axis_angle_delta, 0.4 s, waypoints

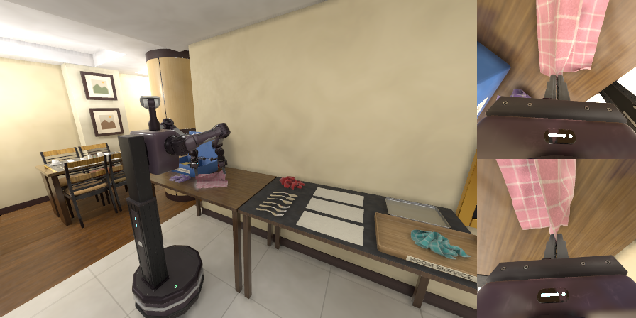R 575 -152 110, 22 -2 -97, 79 59 17, 2. L 430 56 98, 7 1 -100, -80 -59 -6, 3. Base. Camera -634 -1132 656, 80 54 -26, 56 -83 -3

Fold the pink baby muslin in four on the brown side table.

right position: -2.8 -3.1 -4.0; rotation: 0.59 -0.81 -0.02 4.7; gripper: 0.0
left position: -2.6 -2.4 -3.0; rotation: -0.64 0.76 -0.12 2.4; gripper: 0.5
base: 0.0 0.0 0.0
